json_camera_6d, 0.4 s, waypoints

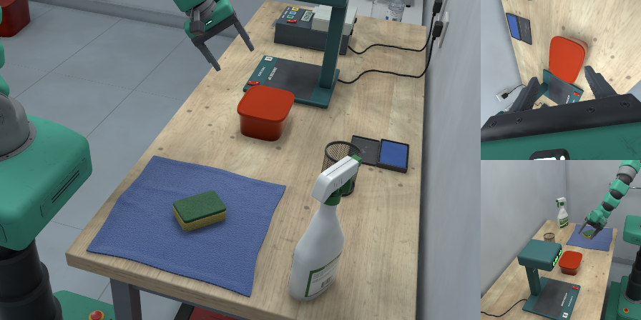R -18 -242 1194, 50 65 57, -86 47 21, 80. Camera 747, 6 -80 -60
{"arm": {"position": [-0.018, -0.242, 1.194], "rotation": [0.130, 0.600, -0.790, -0.857, 0.469, 0.215], "gripper": 0.080}}

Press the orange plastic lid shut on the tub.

{"done": true}
